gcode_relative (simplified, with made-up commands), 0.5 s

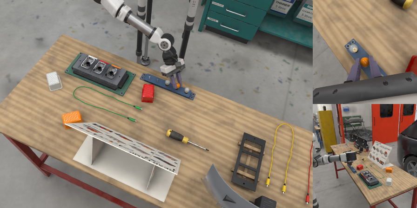R 685 157 46, 38 42 -82, 75 -67 0, 22. Base. Camera 1458 122 1106, -52 -4 -86, -20 98 8

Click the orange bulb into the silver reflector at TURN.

G91 G1 X0.9 Y-10.0 Z44.4 A0.0 B0.0 C-3.5 S0.0
